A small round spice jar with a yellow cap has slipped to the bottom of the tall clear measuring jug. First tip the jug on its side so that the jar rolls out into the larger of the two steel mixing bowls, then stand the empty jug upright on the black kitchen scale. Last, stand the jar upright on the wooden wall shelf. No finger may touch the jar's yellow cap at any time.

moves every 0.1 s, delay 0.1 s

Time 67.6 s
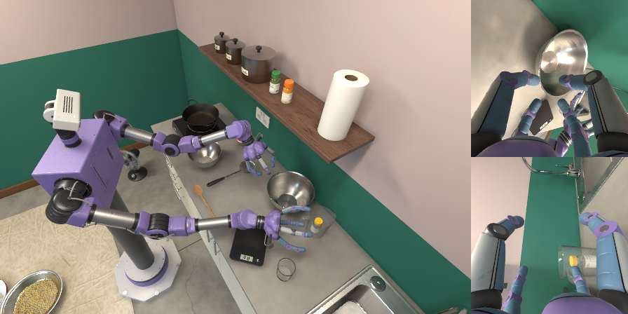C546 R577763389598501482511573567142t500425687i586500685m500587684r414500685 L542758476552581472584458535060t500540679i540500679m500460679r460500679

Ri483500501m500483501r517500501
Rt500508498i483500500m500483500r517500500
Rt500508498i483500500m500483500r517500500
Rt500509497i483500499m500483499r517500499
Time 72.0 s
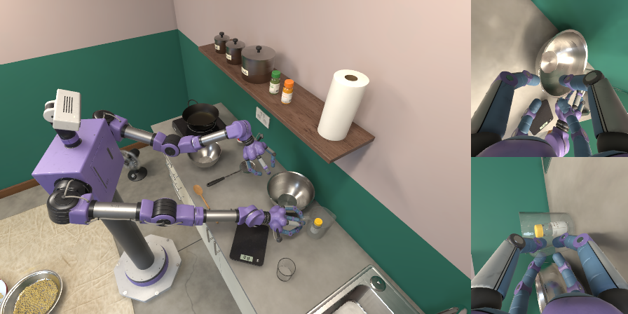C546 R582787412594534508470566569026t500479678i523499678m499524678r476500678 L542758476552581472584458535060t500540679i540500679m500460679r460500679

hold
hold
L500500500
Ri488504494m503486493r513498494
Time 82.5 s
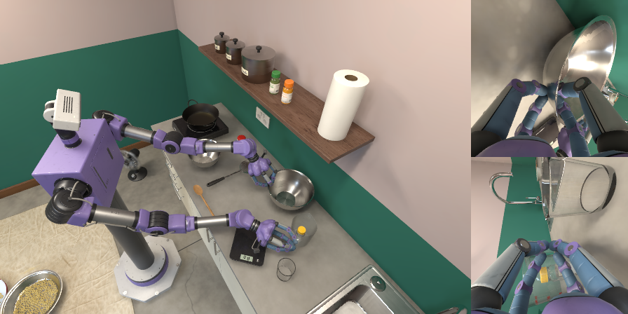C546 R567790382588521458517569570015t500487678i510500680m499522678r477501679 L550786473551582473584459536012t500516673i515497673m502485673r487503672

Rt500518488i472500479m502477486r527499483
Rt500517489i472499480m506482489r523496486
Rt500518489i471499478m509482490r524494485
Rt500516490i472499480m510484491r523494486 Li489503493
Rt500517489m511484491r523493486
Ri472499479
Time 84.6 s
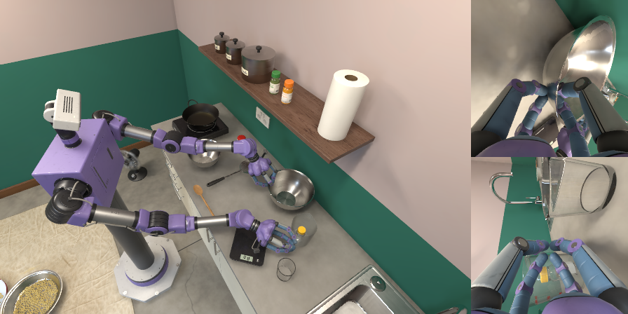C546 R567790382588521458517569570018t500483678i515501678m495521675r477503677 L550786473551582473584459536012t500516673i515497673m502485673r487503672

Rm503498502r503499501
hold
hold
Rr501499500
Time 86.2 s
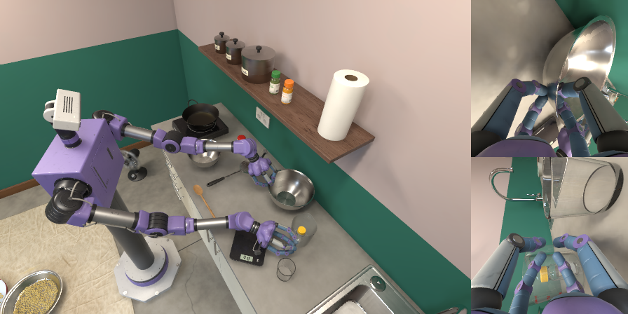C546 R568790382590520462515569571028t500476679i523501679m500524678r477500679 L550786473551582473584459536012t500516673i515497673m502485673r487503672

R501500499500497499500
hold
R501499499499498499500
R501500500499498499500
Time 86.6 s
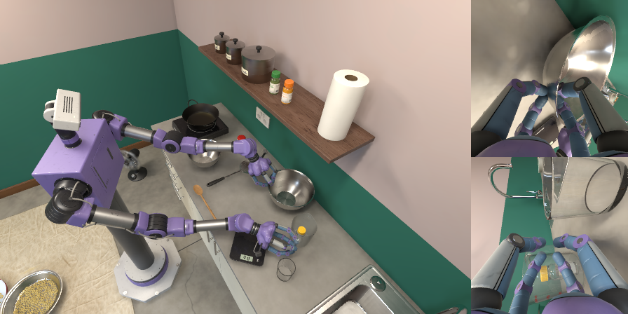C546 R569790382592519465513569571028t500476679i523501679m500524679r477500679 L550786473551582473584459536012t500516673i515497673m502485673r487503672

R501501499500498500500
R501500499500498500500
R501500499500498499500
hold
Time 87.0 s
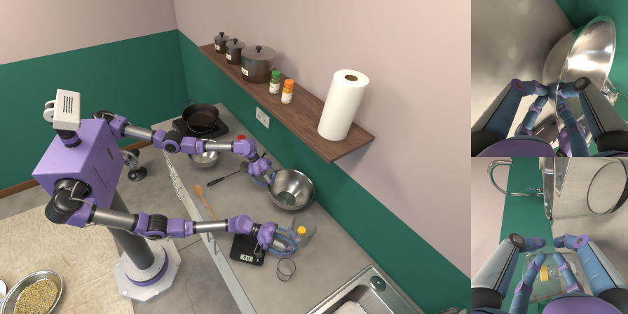C546 R569790382593518468512570571028t500476679i523501679m500524679r477500679 L550786473551582473584459536012t500516673i515497673m502485673r487503672

hold
R500500501
hold
Rt500504500i495499500m500496500r505500500
hold
Rt500504500i495500500m500496500r505500500
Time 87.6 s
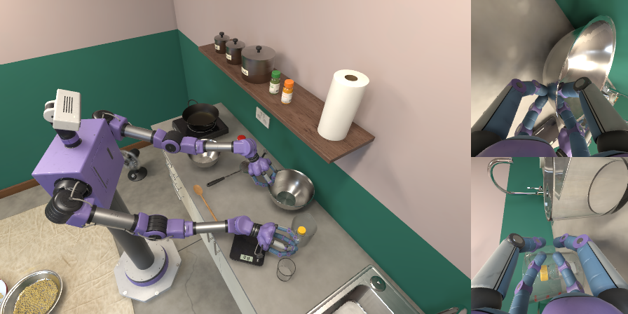C546 R569790382593517468512570571025t500478679i522500679m500522679r478500679 L550786473551582473584459536012t500516673i515497673m502485673r487503672

Rt500504500i494500500m501500500r506500500
Rt500499500i495500500r501500500
Rt500499500i494500500
Rt500506497i492500495m500490496r510499495
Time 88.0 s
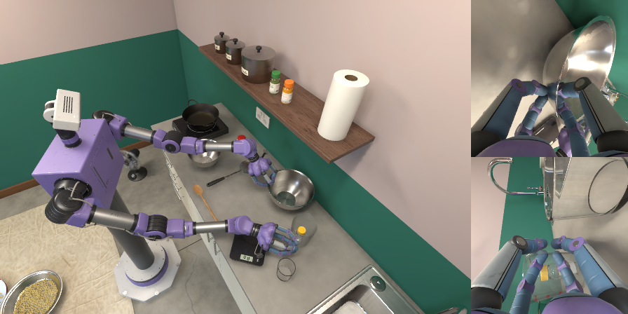C546 R569790382593517468512569571022t500480679i517500680m500522679r482500680 L550786473551582473584459536012t500516673i515497673m502485673r487503672

Rt500517491i477500485m500476487r525500485
Rt500526484i466501473m500464475r538500473
Rt500525483i465502473m502465474r538498471
Ri469504476m506468476
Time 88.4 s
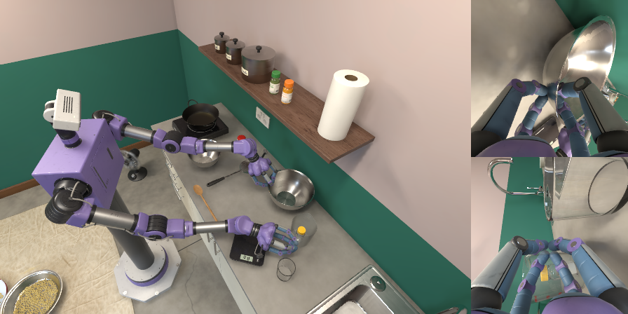C546 R570790382593517468512569571012t500485677i511497676m496516677r485503678 L550786473551582473584459536012t500516673i515497673m502485673r487503672

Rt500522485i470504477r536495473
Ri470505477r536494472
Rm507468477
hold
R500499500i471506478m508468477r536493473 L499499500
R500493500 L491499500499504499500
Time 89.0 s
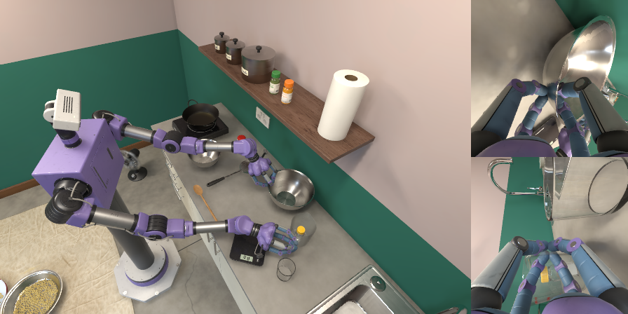C546 R570790382593517468512569571010t500485677i511497676m496515676r486503678 L550786473551582473584459536012t500516673i515497673m502485673r487503672

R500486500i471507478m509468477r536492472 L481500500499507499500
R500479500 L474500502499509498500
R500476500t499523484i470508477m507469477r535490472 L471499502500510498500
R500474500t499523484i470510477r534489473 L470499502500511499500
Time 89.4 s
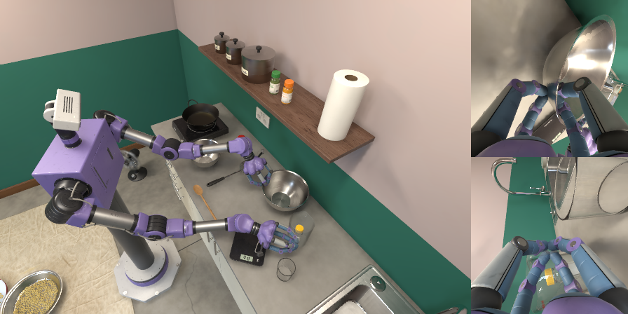C546 R570784382593517468512570571008t500486676i511495676m500514676r488505676 L541786473549581468587459528011t500516673i515497672m503485673r487504672

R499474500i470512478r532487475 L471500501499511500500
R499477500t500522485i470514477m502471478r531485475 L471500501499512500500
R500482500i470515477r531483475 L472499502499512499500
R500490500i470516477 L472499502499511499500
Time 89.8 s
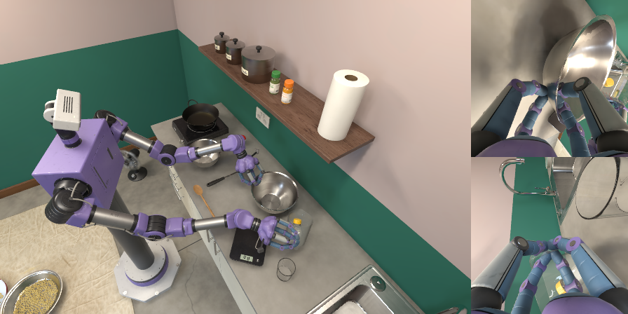C546 R569774382593517468511570571007t500486676i512494676m502513675r489506676 L529786473543581461590459513011t500516673i515497672m503485673r487504672

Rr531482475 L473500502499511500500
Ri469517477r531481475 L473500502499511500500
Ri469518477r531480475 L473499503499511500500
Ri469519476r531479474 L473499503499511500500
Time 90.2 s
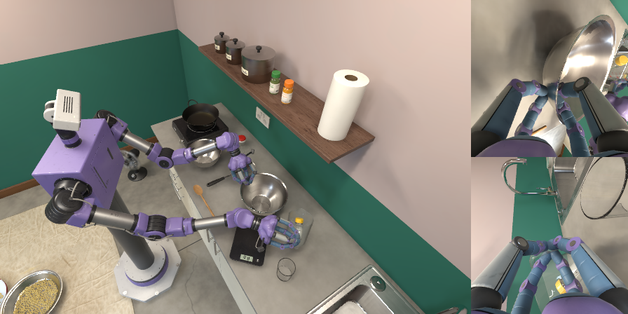C546 R570772382593517468511570571007t500486676i512494676m502513675r489506676 L517786474537582455591458499011t500516673i515497672m503485673r487504672

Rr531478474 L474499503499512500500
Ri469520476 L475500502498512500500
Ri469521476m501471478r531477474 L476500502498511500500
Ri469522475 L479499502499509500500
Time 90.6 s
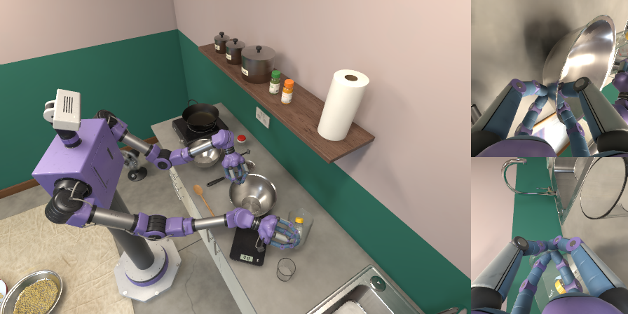C546 R569773382593517468511570571007t500486676i512494676m502513675r489506676 L505786475529581450590459485011t500516673i515497672m503485673r487504672

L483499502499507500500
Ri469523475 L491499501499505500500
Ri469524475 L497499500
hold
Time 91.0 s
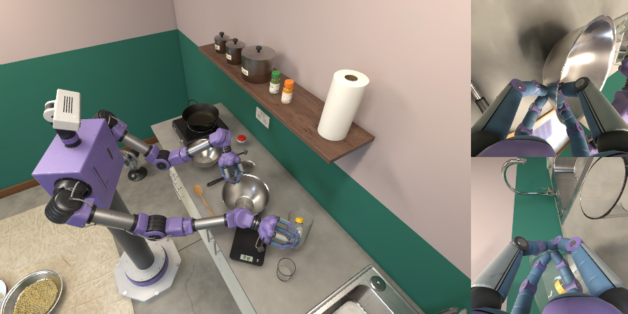C546 R569773382593517468511570571007t500486676i512494676m502513675r489506676 L500786476524582448588459477011t500516673i515497672m503485673r487504672

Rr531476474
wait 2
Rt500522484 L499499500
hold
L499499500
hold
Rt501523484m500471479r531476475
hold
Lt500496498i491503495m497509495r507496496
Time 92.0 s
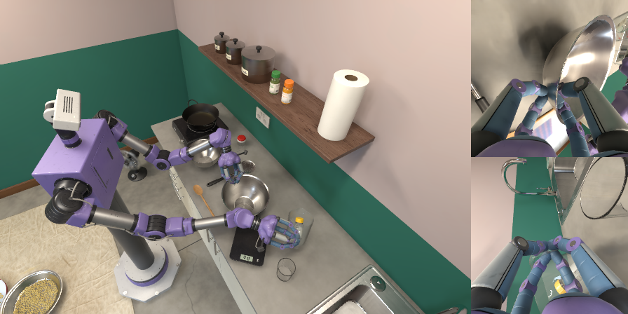C546 R569772382593517468511570571007t500486676i512494676m502513675r489506676 L499786476524582448588459477011t500516673i515497672m503485673r487504672

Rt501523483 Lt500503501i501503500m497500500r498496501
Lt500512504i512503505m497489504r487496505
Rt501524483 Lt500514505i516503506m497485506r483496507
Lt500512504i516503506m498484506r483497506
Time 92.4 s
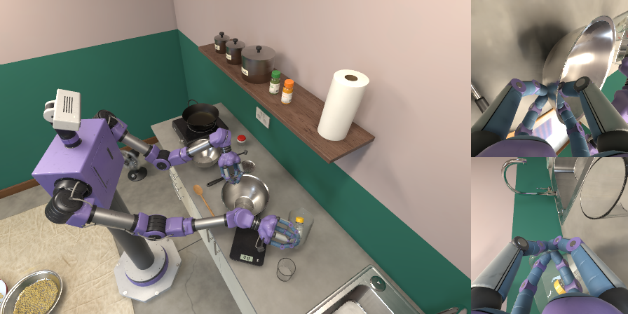C546 R569772382593517468511570571007t500487676i512495676m501513675r489506676 L499786475524581447588459477023t500523676i520499675m501480675r481501674

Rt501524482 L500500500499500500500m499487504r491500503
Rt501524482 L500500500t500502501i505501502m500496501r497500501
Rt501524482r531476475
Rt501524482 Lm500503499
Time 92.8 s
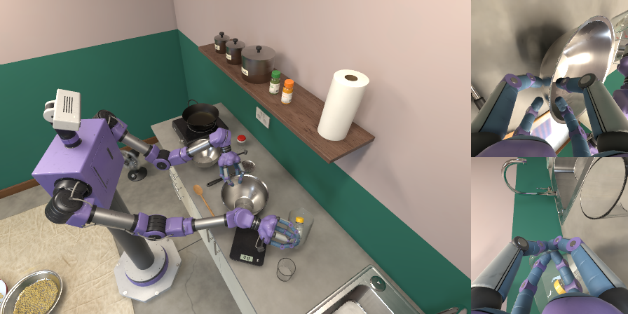C546 R569772382593517468511570571007t500487676i512495676m501513675r489506676 L499786475524581446588458477045t500531679i534500680m500466680r469500679

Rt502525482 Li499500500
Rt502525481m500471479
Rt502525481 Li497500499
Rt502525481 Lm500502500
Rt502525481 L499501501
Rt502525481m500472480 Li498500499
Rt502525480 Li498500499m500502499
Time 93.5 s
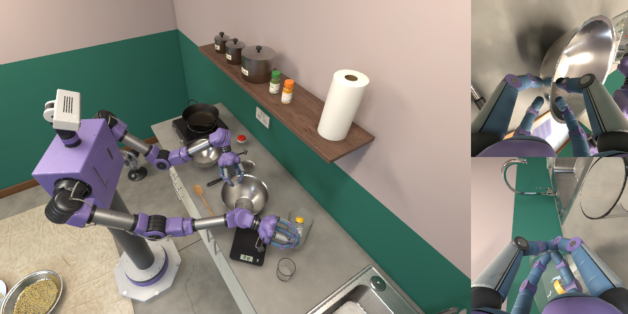C546 R569772382593517468511570571007t500487676i512495676m501513675r489506676 L499786476524581446588458477043t500531679i532500680m500469679r469500679

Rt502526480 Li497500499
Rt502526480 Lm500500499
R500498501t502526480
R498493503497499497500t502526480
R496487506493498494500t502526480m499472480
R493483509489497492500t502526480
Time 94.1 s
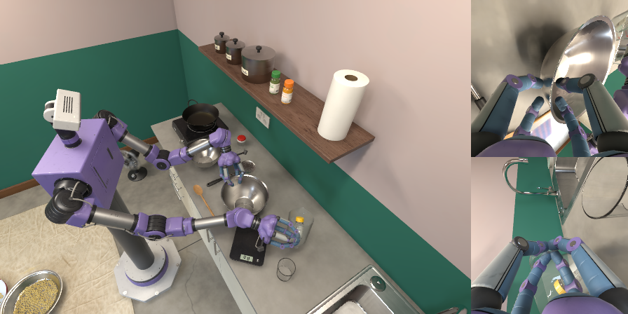C546 R569771382594515468512571569007t500487676i512495676m501514676r489506676 L499786476524581446588458477042t500531679i530500679m500469678r469500679

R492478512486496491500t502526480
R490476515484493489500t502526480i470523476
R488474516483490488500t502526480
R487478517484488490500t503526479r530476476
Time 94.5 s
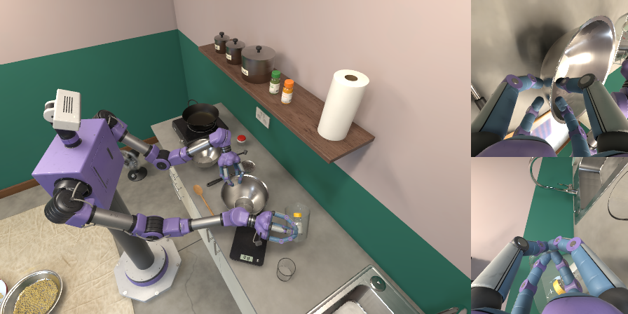C546 R566762387596497473517582555007t500487676i512495676m501514676r489506676 L499786476524581446588458477042t500531679i530500679m500469678r469500679

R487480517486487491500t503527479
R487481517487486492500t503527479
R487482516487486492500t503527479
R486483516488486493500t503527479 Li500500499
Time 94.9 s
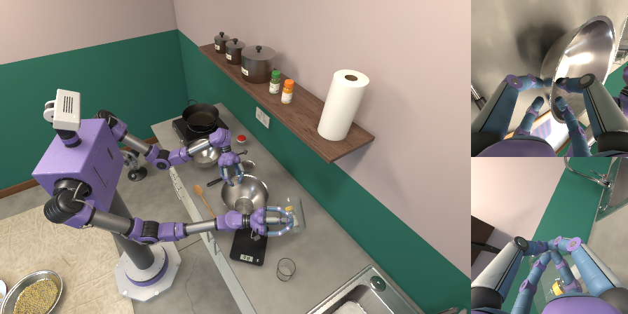C546 R561753396598481493520590538007t500487675i512495676m501514676r489506676 L499786476524581446588458477042t500531679i530500679m500469678r469500679

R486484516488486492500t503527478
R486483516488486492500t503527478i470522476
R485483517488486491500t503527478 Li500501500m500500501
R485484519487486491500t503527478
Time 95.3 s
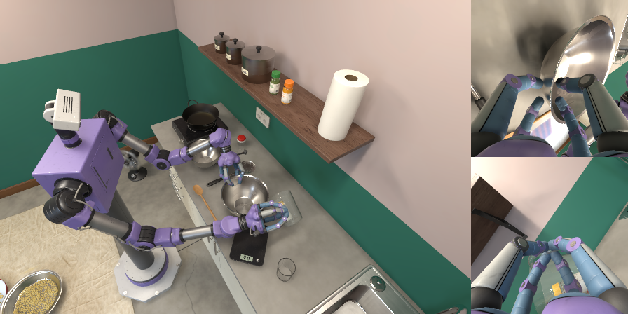C546 R555747404595472517523594525007t500487675i511496676m500514676r488506676 L499786476524581446588458477042t500531679i531500678m500469678r469500679

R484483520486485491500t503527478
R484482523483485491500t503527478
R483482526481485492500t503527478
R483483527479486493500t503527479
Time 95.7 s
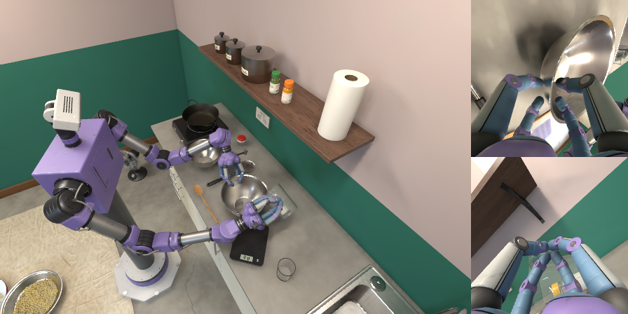C546 R547739415583468545532594507007t500487675i511496676m500514676r488506676 L499786476524581446588458477043t500531679i531500679m500469679r469500679

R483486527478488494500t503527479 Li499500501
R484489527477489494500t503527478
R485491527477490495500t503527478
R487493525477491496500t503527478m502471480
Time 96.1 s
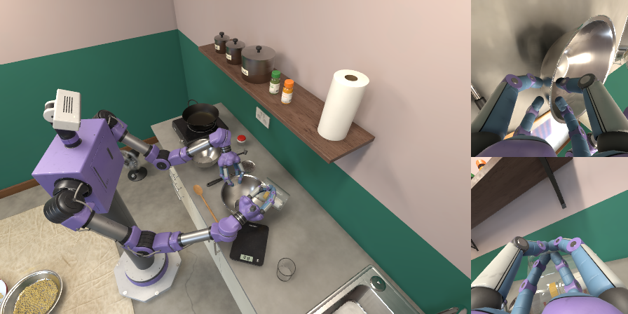C546 R541735426573478565540590485007t500488675i511497676m499514676r488506676 L499786476524581446588458477043t500531679i532500680m500469679r469500679

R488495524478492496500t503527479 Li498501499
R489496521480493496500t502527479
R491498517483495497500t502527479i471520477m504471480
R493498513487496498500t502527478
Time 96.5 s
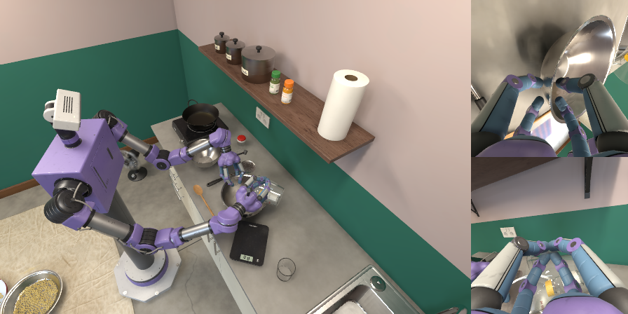C546 R534734438564499577549578460008t500488675i511497676m498515676r487505677 L499786476524581446588458477043t500531679i531500679m500469679r469500679

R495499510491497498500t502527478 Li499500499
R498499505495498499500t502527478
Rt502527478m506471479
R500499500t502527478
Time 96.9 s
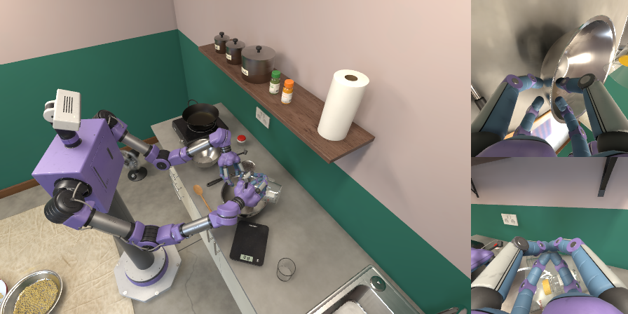C546 R533735441562507578551572453008t500488675i511498676m497515676r487505677 L499786476524581446588458477043t500531679i530500679m500469679r469500679

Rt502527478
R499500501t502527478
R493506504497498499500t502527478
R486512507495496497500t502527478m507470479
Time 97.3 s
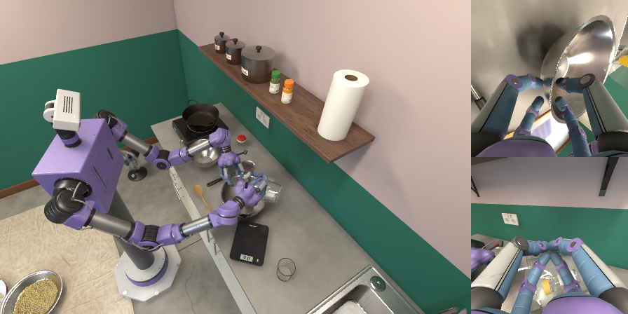C546 R532735441561507579552572453008t500488675i511498676m497515676r487505677 L499786476524581446588458477043t500531679i530500679m500469679r469500679

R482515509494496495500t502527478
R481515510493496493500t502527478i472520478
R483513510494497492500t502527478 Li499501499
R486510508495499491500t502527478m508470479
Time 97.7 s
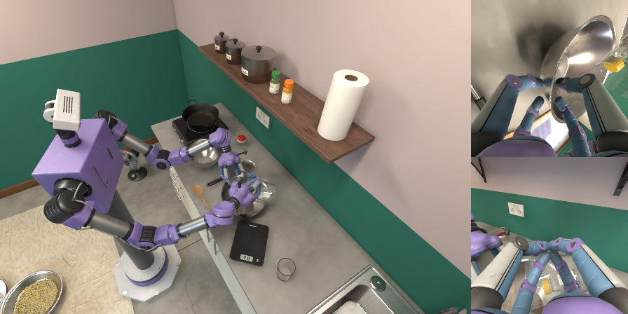C546 R525741445558510581560563450008t500488675i511498676m497515676r487505677 L499786476524581446588458477043t500531679i530500679m500469679r469500679

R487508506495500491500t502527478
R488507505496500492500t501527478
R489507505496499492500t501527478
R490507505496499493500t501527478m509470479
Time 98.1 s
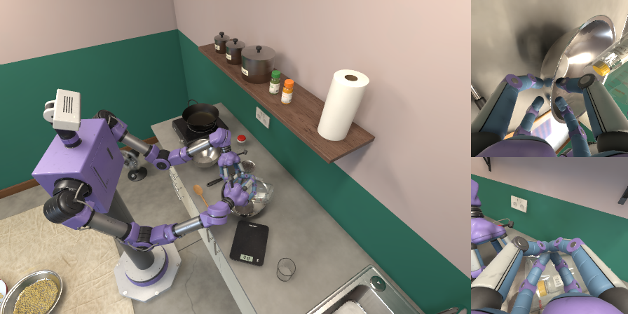C546 R519745448559508580567552446008t500488675i511498676m498515676r487505677 L499786476524581446588458477043t500531679i530500678m500469679r469500679

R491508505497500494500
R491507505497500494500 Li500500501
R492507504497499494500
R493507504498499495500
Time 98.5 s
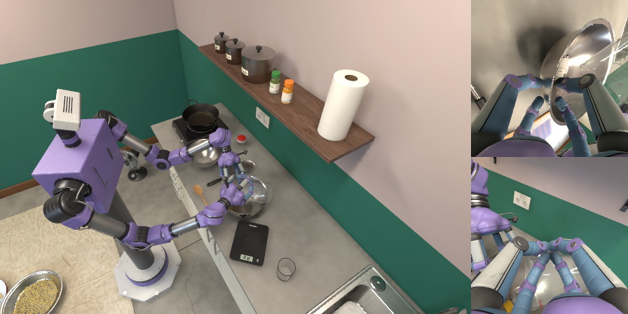C546 R515748450559507580571542444008t500488675i511498676m498515676r487505677 L499786476524581446588458477043t500531679i531500679m500469679r469500679

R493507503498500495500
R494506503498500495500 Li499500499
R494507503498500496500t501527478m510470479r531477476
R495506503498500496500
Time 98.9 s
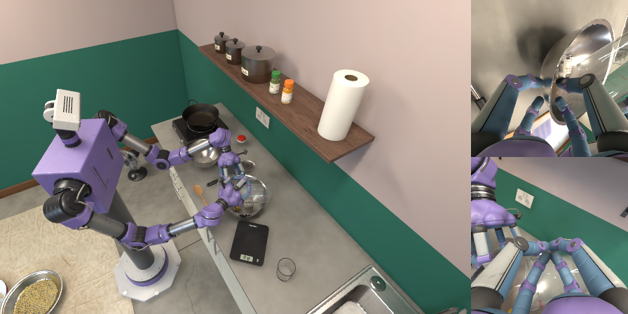C546 R513751451559505580574535443008t500488675i511498676m498515676r487505677 L499786476524581446588458477043t500531679i531500679m500469679r469500679

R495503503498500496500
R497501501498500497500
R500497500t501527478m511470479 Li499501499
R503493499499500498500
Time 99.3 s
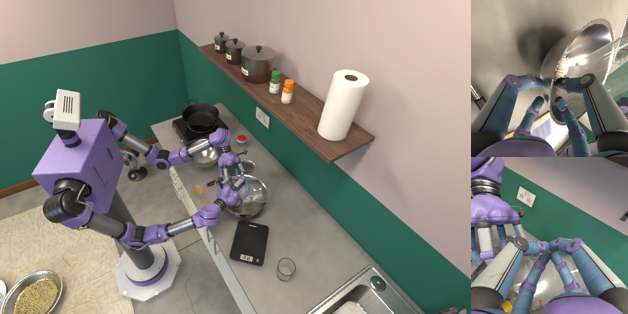C546 R511752452560505580575530442008t500488675i511498676m498515676r487505677 L499786476524581446588458477043t500531679i531500679m500469679r469500679

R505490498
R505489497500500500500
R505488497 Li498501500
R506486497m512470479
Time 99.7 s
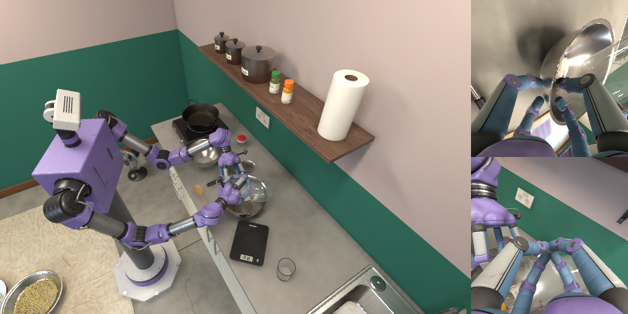C546 R513748451560504580576530442008t500488675i511498676m498515676r487505677 L499786476524581446588458477043t500531679i531500679m500469679r469500679

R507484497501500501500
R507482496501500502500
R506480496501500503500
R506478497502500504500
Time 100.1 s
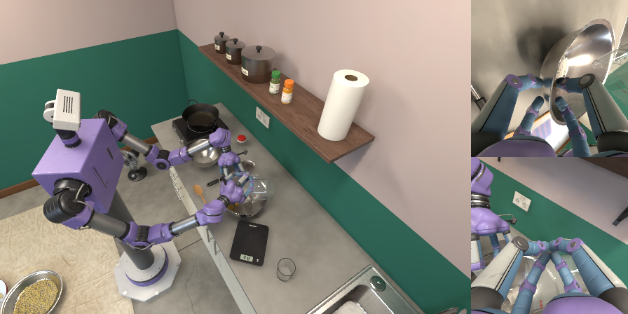C546 R516740450559505580575533442008t500488675i511497676m498515676r487505677 L499786476524581446588458477043t500531679i531500679m500469679r469500679

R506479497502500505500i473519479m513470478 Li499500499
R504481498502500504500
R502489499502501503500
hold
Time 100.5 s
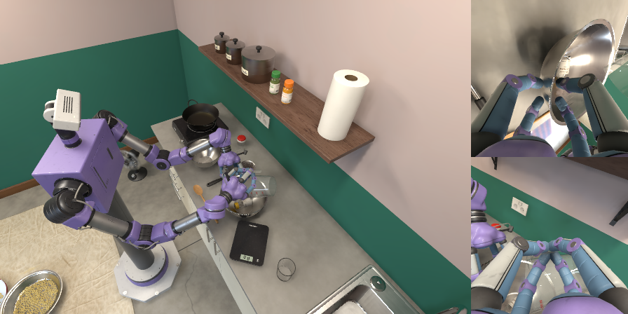C546 R518733449559506580572540443008t500488675i511497676m498515676r487505677 L499786476524581446588458477043t500531679i531500679m500469679r469500679

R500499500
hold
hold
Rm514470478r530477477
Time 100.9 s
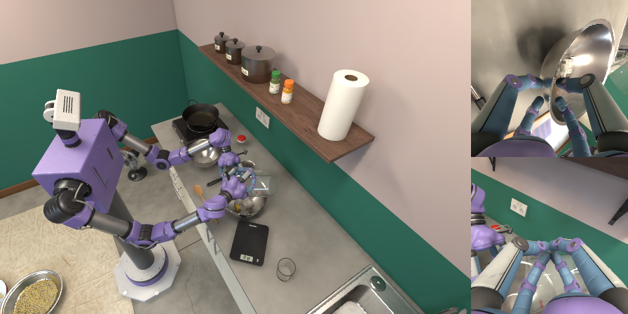C546 R518733449560506580572540443008t500488675i511497676m498515676r487505677 L499786476524581446588458477043t500531679i531500679m500469679r469500679

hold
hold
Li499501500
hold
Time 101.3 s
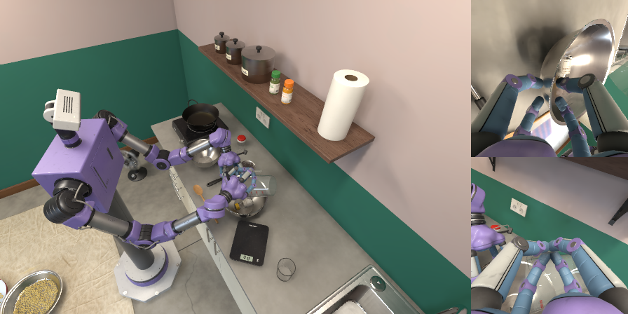C546 R518733449560506580572540443008t500488675i511497676m498515676r487505677 L499786476524581446588458477043t500531679i531500679m500469679r469500679

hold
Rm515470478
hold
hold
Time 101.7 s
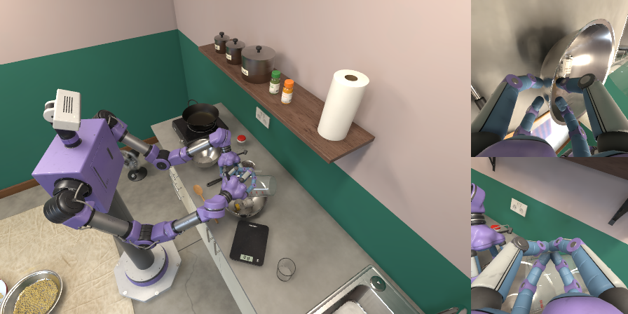C546 R518733449560506580572540443008t500488675i511497676m498515676r487505677 L499786476524581446588458477043t500531679i531500679m500469679r469500679

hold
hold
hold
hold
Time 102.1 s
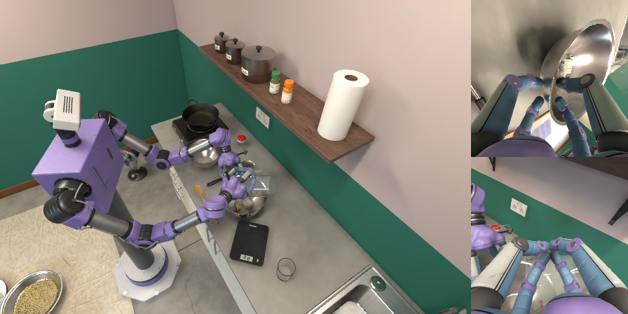C546 R518733449560506580572540443008t500488675i511497676m498515676r487505677 L499786476524581446588458477043t500531679i531500679m500469679r469500679

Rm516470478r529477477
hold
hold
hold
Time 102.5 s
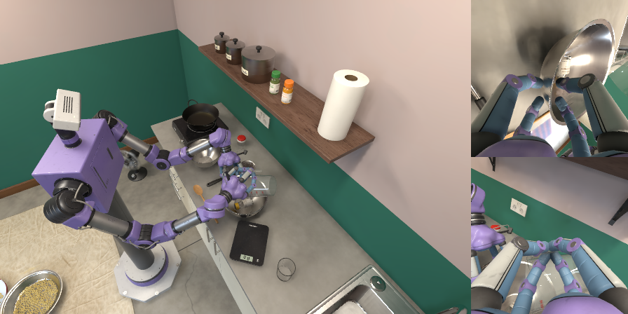C546 R518733449560506580572540443008t500488675i511497676m498515676r487505677 L499786476524581446588458477043t500531679i531500679m500469679r469500679

hold
R502500494502501503500
R504500487505502507500 Li499500500
R506500480507503511500
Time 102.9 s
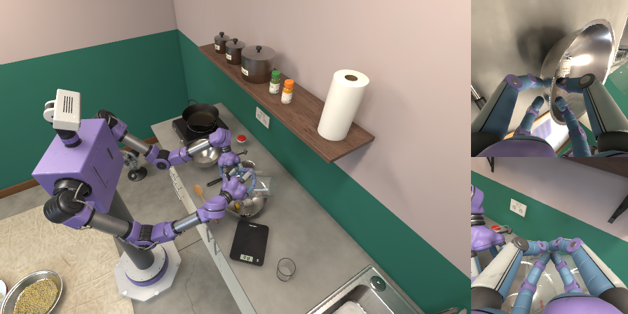C546 R519733447560506580570544443008t500488675i511497676m498515676r487505677 L499786476524581446588458477043t500531679i531500679m500469679r469500679

R507500476509504514500
R509499471511505516500
R510499468512506517500 Li499500499
R510500466513506519500
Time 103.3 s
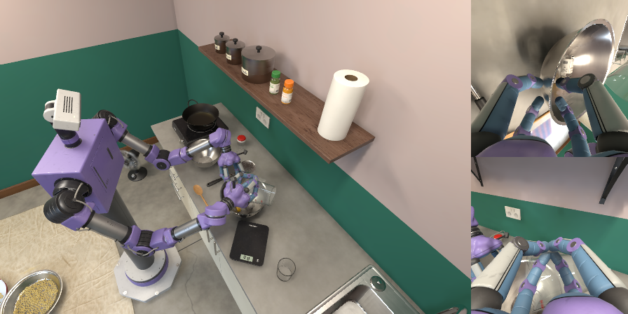C546 R523733434564509576552568448008t500488675i511497676m499515676r487505677 L499786476524581446588458477043t500531679i531500679m500469679r469500679

R510501465514506519500
R510501465514507519500 L499500502
R510502466513507519500 L498500505
R509503467513507519500 L498500507
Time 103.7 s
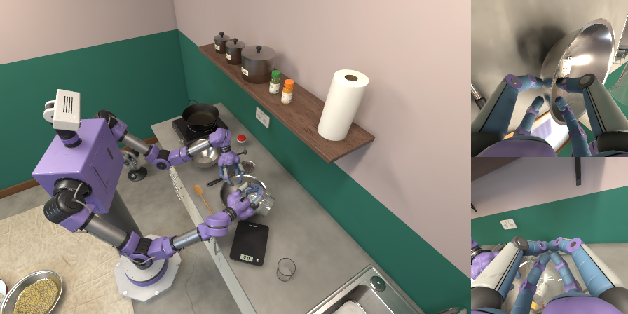C546 R527733421567512573528587460008t500488675i511497676m499515676r487505677 L499786476524581446588458477043t500531679i531500679m500469679r469500679

R509505467514506519500 L498499506
R508507469515506519500
R507510470515507519500
R507513472514507519500
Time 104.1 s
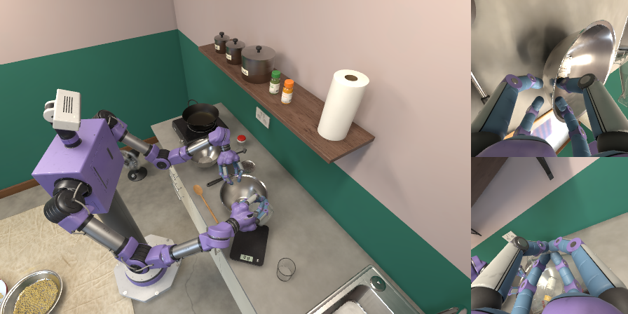C546 R530736407569517570498598478008t500488675i511497676m499515676r487505677 L498786478524581446588458477043t500531679i530500678m500469679r469500679

R507515473514507519500 Li500500501
R506516474515507519500
R505517474515507519500
R504519475515506518500
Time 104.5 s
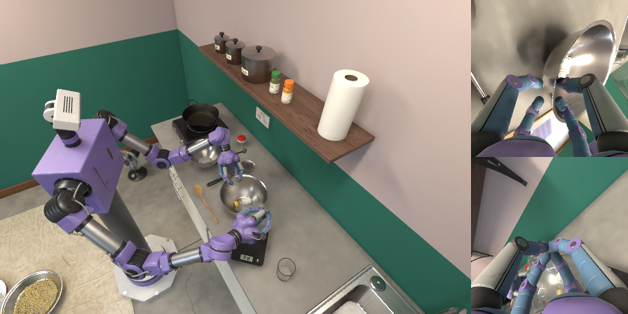C546 R534744394570523567466594504008t500488675i511497676m499515676r487505677 L498786478524581446588458477043t500531679i531500679m500469679r469500679

R504520477516506518500
R504524478516507518500
R504526480516507518500
R503532485515506517500
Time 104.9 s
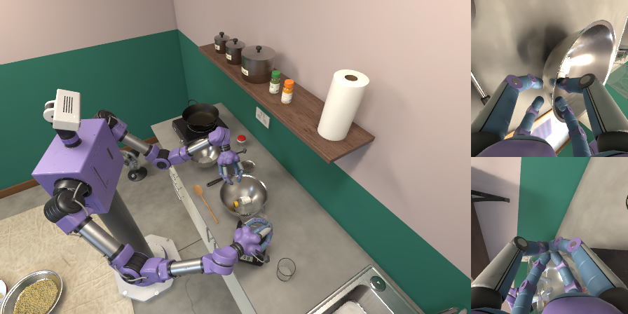C546 R535753386570525567447580526007t500488675i511497676m500515676r488506677 L498786478524581446588458477043t500531679i531500679m500469679r469500679

R502536489514505515500
R501536495510503510500
R501532498506502505500
R500527500502501502500
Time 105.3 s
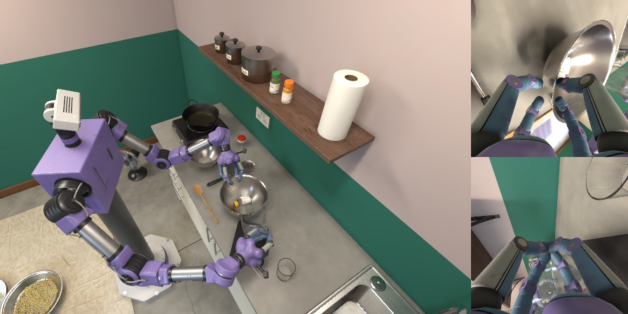C546 R536767382569526567435563542007t500488675i511497676m500515676r488506676 L498786478524581446588458477043t500531679i531500679m500469679r469500679

R499520500
R500510501
hold
R500500500i471520478m514470477r528476478
